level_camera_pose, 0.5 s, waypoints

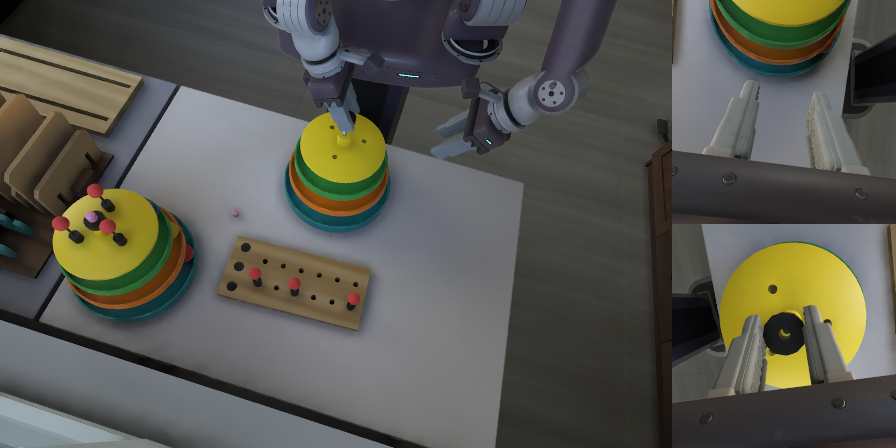R 72 631 525, 38 92 -8, -24 1 -97, 33. L 251 642 486, -51 84 16, 30 0 95, 40. Base. Camera 887, 7 90 43, 100 -8 0
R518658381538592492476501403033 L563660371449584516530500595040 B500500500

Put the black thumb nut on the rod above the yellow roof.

R518660381538592492476501403021 L563660371449585516530500595040
